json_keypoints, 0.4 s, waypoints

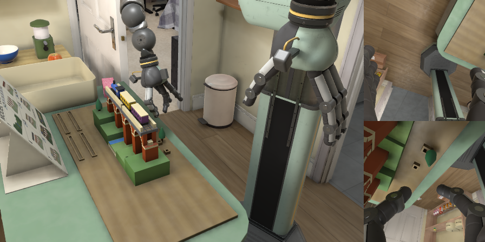R 318 -268 139, 9 38 -92, -97 -18 -17, 35, tips 0 -27 144, 23 102 129, 0 25 146, -23 103 129. L 563 253 444, 0 0 -100, 0 -100 0, 126, tips 0 76 145, 23 -74 147, 0 -74 147, -23 -74 147. Base. Camera 1055 432 729, -66 -54 -53, -65 76 2
{"right": {"points": [306.9, -313.7, 249.3, 344.1, -262.9, 143.6, 291.3, -272.9, 134.3], "thumb": [0.0, -27.3, 144.3], "index": [23.0, 102.3, 129.2], "middle": [0.0, 24.9, 146.3], "ring": [-23.0, 102.7, 129.1]}, "left": {"points": [563.2, 252.5, 563.8, 563.0, 179.7, 443.7, 563.0, 325.8, 444.0], "thumb": [0.0, 75.7, 144.9], "index": [23.0, -74.1, 146.5], "middle": [0.0, -74.1, 146.5], "ring": [-23.0, -74.1, 146.5]}, "base": [0.0, 0.0, 0.000]}

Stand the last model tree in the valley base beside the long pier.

{"right": {"points": [307.1, -311.9, 166.4, 344.2, -260.3, 60.9, 290.9, -270.9, 51.4], "thumb": [0.0, -26.8, 144.2], "index": [23.0, 102.2, 129.1], "middle": [0.0, 24.7, 146.2], "ring": [-23.0, 101.9, 129.3]}, "left": {"points": [562.5, 252.7, 564.2, 562.3, 179.7, 444.2, 562.3, 325.8, 444.2]}, "base": [0.2, -0.1, 0.000]}
